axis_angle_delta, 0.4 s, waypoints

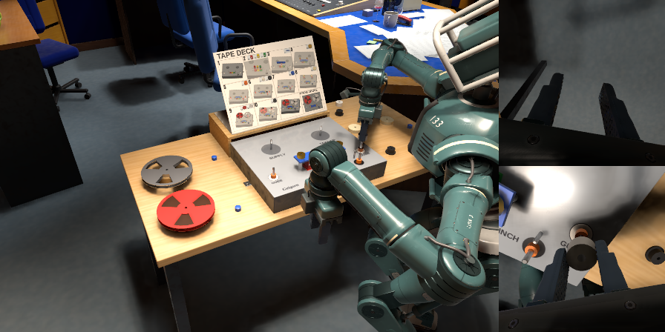R 303 -149 136, 0 0 -100, -2 -100 0, 31. L 350 399 178, 0 0 -100, -55 83 0, 41. Base. Camera 274 1056 838, 28 -76 -59, -94 -34 -2

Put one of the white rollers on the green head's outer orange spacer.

right position: -0.1 0.1 -1.0; gripper: 0.0
left position: 0.0 0.0 0.0
base: 0.0 0.0 0.0
